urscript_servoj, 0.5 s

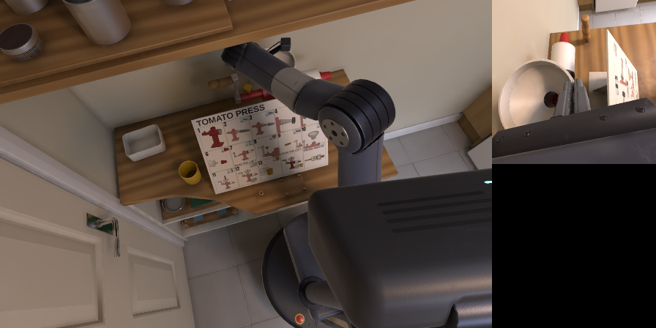R joints -25 29 72 -39 87 -75, 529 64 290, 17 -62 -77, -96 -26 0, 5. Torso joints 570. Base. Camera -21 281 974, 41 -4 -91, -25 -97 -7
servoj([-0.4356, 0.5098, 1.2590, -0.6796, 1.5248, -1.3154])
rq_move(243)
set_torso([0.570])
set_base([0.000, 0.000, 0.0000])

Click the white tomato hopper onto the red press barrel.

servoj([-0.4166, 0.6313, 1.0101, -0.6799, 1.6152, -1.4129])
rq_move(194)
set_base([0.000, 0.000, 0.0003])
